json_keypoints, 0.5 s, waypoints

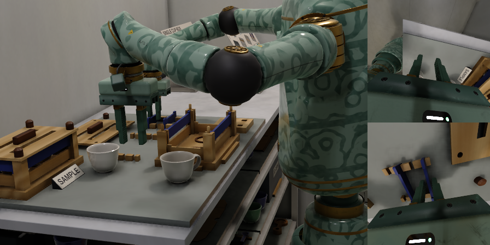R 561 -365 45, 0 0 -100, 99 -17 0, 18. L 451 337 180, -1 -1 -100, 98 -18 -1, 32. Base. Camera 165 1401 500, 16 -95 -26, -99 -15 -5
{"right": {"points": [561.1, -365.0, 165.1, 542.2, -361.8, 45.1, 579.5, -368.3, 45.0]}, "left": {"points": [452.3, 338.4, 300.1, 476.6, 332.4, 179.9, 425.6, 341.6, 180.4]}, "base": [0.0, 0.0, 0.000]}

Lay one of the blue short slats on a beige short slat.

{"right": {"points": [561.2, -364.9, 158.0, 551.0, -363.3, 38.0, 570.7, -366.7, 37.9]}, "left": {"points": [452.1, 338.5, 300.3, 476.4, 332.5, 180.1, 425.3, 341.7, 180.5]}, "base": [0.0, -0.1, 0.000]}
